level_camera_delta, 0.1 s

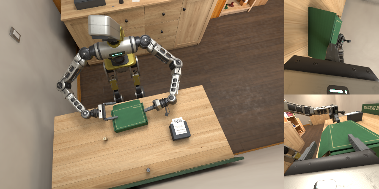R -241 1045 370, 97 12 19, 20 -4 -98, 104. L -14 1045 366, -92 27 -28, -26 -96 -7, 0. Base. Camera 1132, -4 90 43, 100 4 0

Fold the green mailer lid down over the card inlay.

R500512501504500503499 L501508501502500498500 B500500500
